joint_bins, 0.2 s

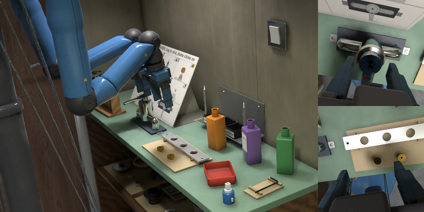R joints -10 -7 124 0 -108 15, 401 -156 196, 15 3 -99, -8 -100 -5, 75. L joints -18 6 102 -1 -104 12, 468 97 152, 8 0 -100, -9 -100 0, 56. Torso joints 785. Base. Camera -453 -1584 801, 47 81 -35, 84 -54 -10

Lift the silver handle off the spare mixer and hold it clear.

128 128 128 128 128 128 202 128 126 121 128 136 128 145 128 128 128 128
